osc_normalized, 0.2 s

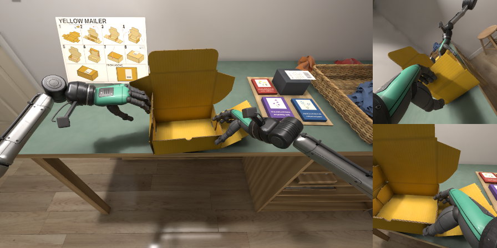R 506 -108 879, 9 63 -77, 100 -7 7, 86, tips 16 -1 126, 23 97 127, 3 104 125, -13 101 122, -28 101 104. L 526 158 937, 22 -44 -87, -9 88 -47, 55, tips 15 -11 125, 21 -82 125, 4 -81 126, -12 -83 122, -28 -85 110. Base. Head 0 41. Camera 127 0 1318, 68 0 -73, 0 -100 0

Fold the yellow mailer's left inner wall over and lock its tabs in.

[0.000, 0.000, 0.000, 0.000, 0.000, 0.000, -0.66, -0.003, -0.042, -0.005, 0.000, 0.020, -0.008, -0.003, 0.013, -0.003, 0.000, -0.015, 0.000, 0.000, -0.013, 0.004, 0.007, -0.092, -0.012, 0.111, 0.013, -0.013, -0.17, 0.000, 0.000, 0.000, 0.000, 0.000, 0.000, 0.000, 0.000, 0.000, 0.000, 0.000, 0.000, 0.000, 0.000, 0.000, 0.000, 0.000, 0.000, 0.000, 0.000]
